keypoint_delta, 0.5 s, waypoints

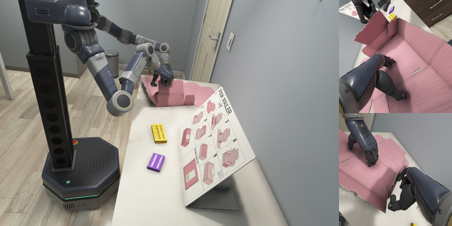R 33 547 1040, -1 100 0, 93 1 38, 29, tips 16 17 107, 16 78 108, 6 43 74, -10 40 66, -22 39 60. L 54 645 1237, 2 100 -1, -25 2 97, 96, tips 16 9 122, 21 -104 125, 4 -106 125, -12 -105 122, -28 -103 103. Base. Camera 660, 8 56 82, 99 -15 0

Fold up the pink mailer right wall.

R532465484505500484496499516t500500500i500499500m500500500r500500500l500500500 L499495498495495504491504512t503498501i500501500m502510503r500500500l500500500 B500500500
